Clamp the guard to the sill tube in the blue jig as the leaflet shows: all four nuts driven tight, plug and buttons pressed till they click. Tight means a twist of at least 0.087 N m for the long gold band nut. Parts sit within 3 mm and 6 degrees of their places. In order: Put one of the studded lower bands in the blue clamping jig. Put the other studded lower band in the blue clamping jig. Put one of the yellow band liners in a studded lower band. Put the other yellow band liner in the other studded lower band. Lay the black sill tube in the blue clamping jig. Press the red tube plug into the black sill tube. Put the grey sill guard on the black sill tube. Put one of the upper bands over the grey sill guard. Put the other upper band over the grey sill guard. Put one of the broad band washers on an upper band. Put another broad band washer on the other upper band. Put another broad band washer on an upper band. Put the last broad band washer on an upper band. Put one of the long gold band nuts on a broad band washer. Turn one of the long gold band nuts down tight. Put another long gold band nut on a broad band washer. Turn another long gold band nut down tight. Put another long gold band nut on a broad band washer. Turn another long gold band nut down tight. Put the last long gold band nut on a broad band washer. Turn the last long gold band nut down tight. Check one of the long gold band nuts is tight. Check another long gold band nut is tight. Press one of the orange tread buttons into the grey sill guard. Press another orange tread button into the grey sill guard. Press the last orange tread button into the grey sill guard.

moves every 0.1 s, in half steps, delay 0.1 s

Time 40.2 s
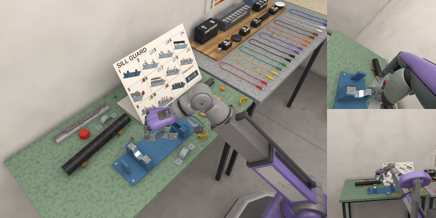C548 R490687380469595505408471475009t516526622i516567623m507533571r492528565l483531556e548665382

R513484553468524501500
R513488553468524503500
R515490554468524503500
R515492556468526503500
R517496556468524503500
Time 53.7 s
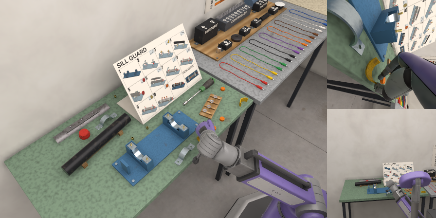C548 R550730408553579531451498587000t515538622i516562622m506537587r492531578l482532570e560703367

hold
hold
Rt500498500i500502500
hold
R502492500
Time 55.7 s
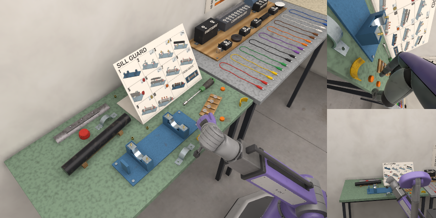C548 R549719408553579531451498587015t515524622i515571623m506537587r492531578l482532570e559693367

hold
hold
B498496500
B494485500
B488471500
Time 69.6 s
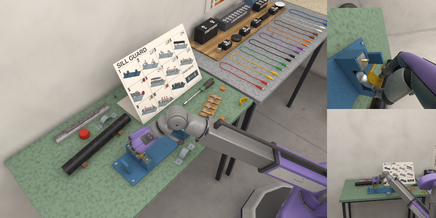C548 R472715386454579541432498427004t515530622i515564622m507533571r492528564l483531557e534685385

R501528506483502481500
R503524504489500486500
R502520502495500493500
R502514500
R502508500
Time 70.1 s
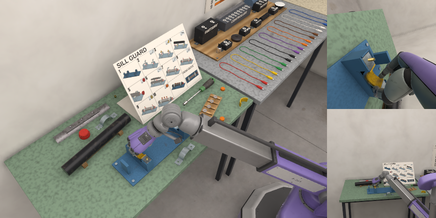C548 R473721386464587533431499428004t515530622i515564622m507533571r492528564l483531557e530687389

Rt500506498i501495499
Rt500503499i500498500m499500503r499501501l501500503
Rm499500505r499501503l501500505
Rm499500505r499501504l500500506
Rt500502500i500498500m500500501r500500501l500500501
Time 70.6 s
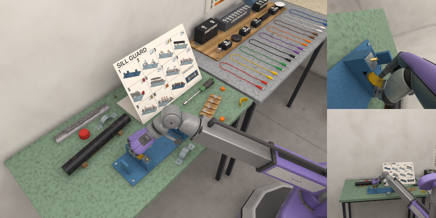C548 R473722386464588533431499428004t515530622i515565623m507533573r492529566l483531558e530688389

R502496502t500501500i500499500m501500497r500500497l500500498
Rt500499500i500501500m501500496r500500497
Rr500500497l500500498
R502498500t500499500i500502500
Rt500499500
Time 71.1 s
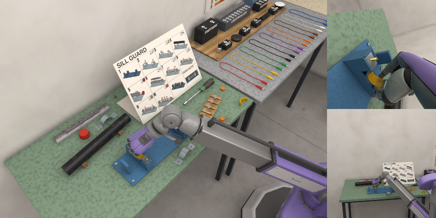C548 R473722386464588533431499428006t515528622i515566623m507533572r492529566l482531558e530688389

R502494500t500496500i500504500l501500499
R502488502t500495500i500504500m500500502r500500501l501500502
R502482502t501495500i500504500m499500506r500501507l500500502
R502476502m499501505l500500508
R502468500i500502500m499503510r500501504l500500505
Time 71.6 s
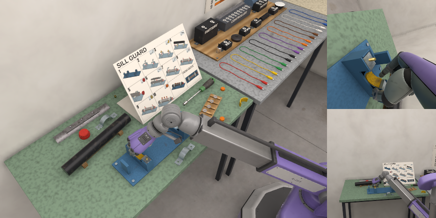C548 R473721386464588533431499428013t515524622i515570623m507533574r492529567l483531558e530687389

R502460500t500499500r499501506l500501509
R502464500m500502507r499501503l500501503
R502478502i500501500m500501505r499501503l500501502
R502490502m500501503r500501503l500501502
Rr500500502
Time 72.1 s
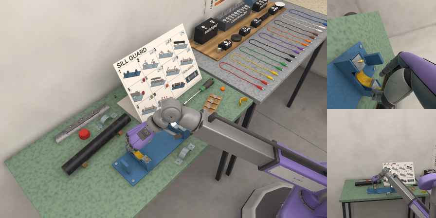C548 R473714386464588533431499428017t515522622i515572623m506536585r491531575l482531566e529681389

Rr500500502l500501504
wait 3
R504496499l500500501
hold
hold
R502498500
hold
R507496503500502500500t500502500i500493499
R529490515500510500500t500505500i500492499
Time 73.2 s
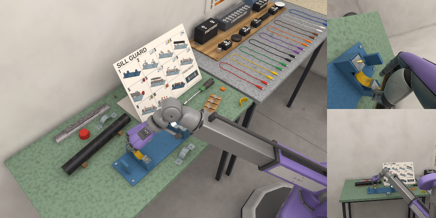C548 R473713386464588533431499428017t515522622i515573623m506536586r491531579l482532570e530680389

R556482533500522500500t500505500
R583478549500532500500t500505500i500498500
R595476557500538500500t500504500
R603478560500542500500t500501500i500501500
R604482562502544500500t500505499i500497500m500499499r500500498l501500500
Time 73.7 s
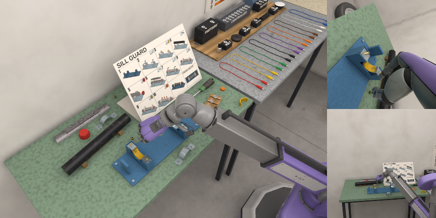C548 R487710395471588538419498442008t515528622i515566623m506536586r491531579l482532570e543678391

R604486564502544500500t500501500i500501500m500500501r500500499l500500501
R604488564502544500500t500503499i500499500m499500500
R604492564502544498500t500507498i501494499m500499498r500499497l500500498
R606494563502544498500t500499500i500499500m500501500r500500499l500500501
R604498564502544498500i500501500m500500501
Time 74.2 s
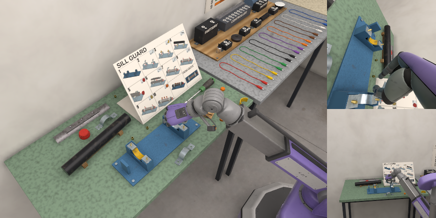C548 R512707410486587547403498475002t515532621i516564622m506536586r491531578l482532570e565677393

R604498564502544500500r500500501
R604500566502544500500
R604502566502544498500
R604504566502544498500
R604506566502544498500
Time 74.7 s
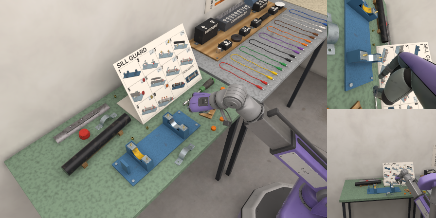C548 R537707425503587549401498510005t515530622i516565623m506536587r491531579l482532571e582679396

R604508566502544500500
R604510566502544498500
R604514566502544498500
R605518568502544498500
R605520568502544500500
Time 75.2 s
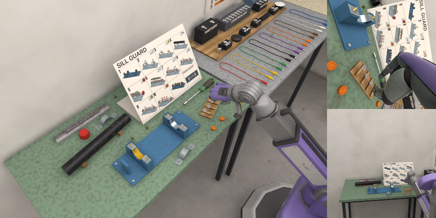C548 R562710441520587545410498544005t515530622i516565623m506536587r491531579l482532571e595682402

R602524566502542498500
R595524561502540498500
R588526556502536498500
R571522547502530500500
R555518536500524500500
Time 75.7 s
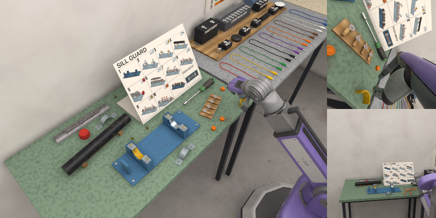C548 R586716456534587536430498571005t515530622i516565623m506536587r491531579l482532571e606688411

R530510519
hold
R502500502502500498500
hold
hold
